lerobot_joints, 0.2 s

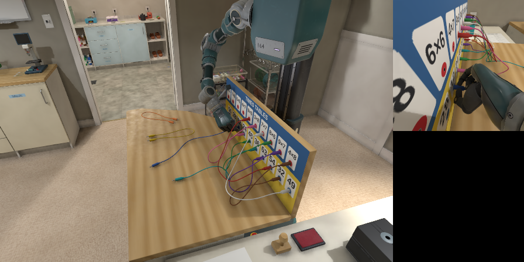R joints -16 60 -44 115 91 -42 -42, 124 -102 76, -54 26 -80, 43 90 0, 0, tips 15 35 106, 19 56 109, 6 45 63, -10 43 56, -22 42 51. Torso joints 858. Base. Camera 771 601 689, -43 -72 -55, -85 53 -4
{"j1.pos": -16.1, "j2.pos": 60.5, "j3.pos": -44.5, "j4.pos": 115.1, "j5.pos": 90.9, "j6.pos": -41.9, "j7.pos": -42.1, "grip.pos": 0, "thumb_x.pos": 14.5, "thumb_y.pos": 35.4, "thumb_z.pos": 106.0, "index_x.pos": 18.6, "index_y.pos": 55.5, "index_z.pos": 108.7, "middle_x.pos": 6.5, "middle_y.pos": 44.6, "middle_z.pos": 62.5, "ring_x.pos": -10.0, "ring_y.pos": 43.1, "ring_z.pos": 56.1, "little_x.pos": -21.7, "little_y.pos": 41.8, "little_z.pos": 51.3, "t1.pos": 857.9, "forward.pos": 0.0, "left.pos": 0.0, "turn_left.pos": 0.0}

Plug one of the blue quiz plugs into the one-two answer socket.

{"j1.pos": -16.1, "j2.pos": 60.5, "j3.pos": -44.4, "j4.pos": 115.1, "j5.pos": 90.9, "j6.pos": -41.8, "j7.pos": -42.1, "grip.pos": 0, "thumb_x.pos": 18.0, "thumb_y.pos": 38.5, "thumb_z.pos": 104.0, "index_x.pos": 19.1, "index_y.pos": 55.1, "index_z.pos": 104.6, "middle_x.pos": 6.5, "middle_y.pos": 44.6, "middle_z.pos": 69.6, "ring_x.pos": -10.0, "ring_y.pos": 42.1, "ring_z.pos": 59.7, "little_x.pos": -21.2, "little_y.pos": 40.3, "little_z.pos": 54.8, "t1.pos": 857.9, "forward.pos": 0.0, "left.pos": 0.0, "turn_left.pos": 0.0}
